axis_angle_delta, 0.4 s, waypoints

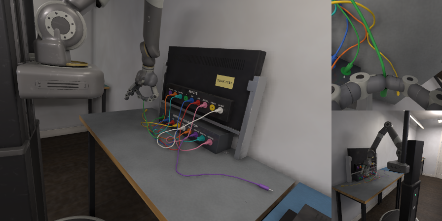R 423 285 152, 8 30 -95, -75 65 14, 0, tips 0 -13 159, 30 94 177, 0 6 162, -30 94 176. Base. Camera 93 -637 391, 43 85 -28, 90 -42 11

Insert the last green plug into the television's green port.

position: 2.5 -5.7 5.1; rotation: 0.17 -0.11 -0.98 14.3; gripper: 0.0; thumb: 0.0 2.2 -1.6; index: 0.0 0.0 0.0; middle: 0.0 -3.4 -3.0; ring: 0.0 0.1 0.0
base: 0.0 0.0 0.0
